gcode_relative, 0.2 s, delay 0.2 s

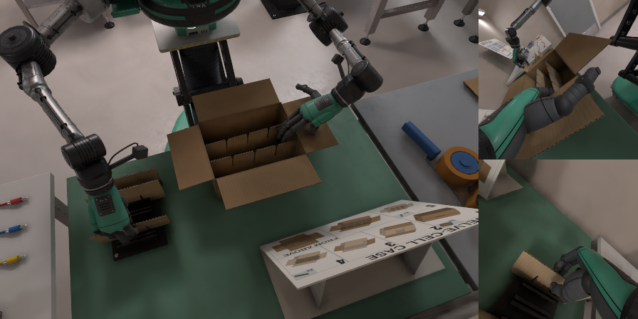R 639 -317 95, -8 -1 -100, 100 1 -8, 11, tips 15 34 124, 24 60 125, 6 60 125, -10 40 66, -21 39 60. L 492 199 80, 0 -14 -99, 0 99 -14, 66, tips 115 -41 51, 23 -120 117, 4 -123 122, -14 -121 116, -17 -40 55. Base. Camera 965 -134 812, -50 15 -85, 30 95 -1

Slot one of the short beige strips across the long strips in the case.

T1 G91 G1 X0.0 Y0.0 Z0.0 A0.0 B0.0 C0.0 S0.3
T1 M100 (thumb) 0.1 2.6 0.0
T1 M100 (index) -0.1 -1.8 0.1
T1 M100 (middle) 0.0 -3.1 0.0
